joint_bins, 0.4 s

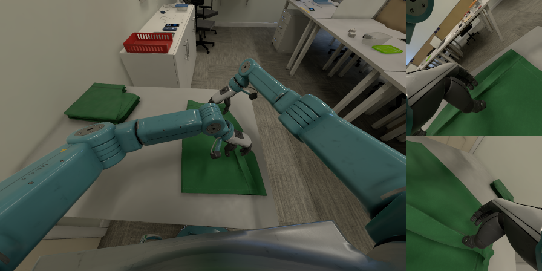R joints 76 12 -50 34 86 -80 -80, 623 -127 55, 0 2 -100, 0 100 2, 41, tips 15 19 124, 21 75 126, 4 75 126. L joints 74 2 -85 87 66 -56 -4, 399 -158 51, 0 0 -100, -5 100 0, 41, tips 15 -19 124, 21 -75 126, 4 -75 126. Torso joints 258. Base. Head -6 54. Camera 161 -7 522, 58 -6 -81, -10 -100 0

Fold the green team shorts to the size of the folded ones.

128 127 126 129 126 127 128 109 128 128 128 128 128 128 128 128 128 128 129 128 128 128 128 128 110 128 128 128 128 128 128 128 128 128 128 128 128 128 128 128
